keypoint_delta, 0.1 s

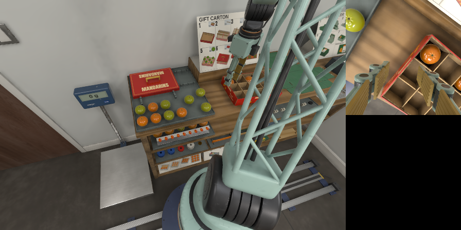R 332 525 665, 2 100 1, 75 -2 66, 62. Camera 640, 0 79 61, 100 0 0

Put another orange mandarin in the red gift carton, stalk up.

R456500473499498494493501502
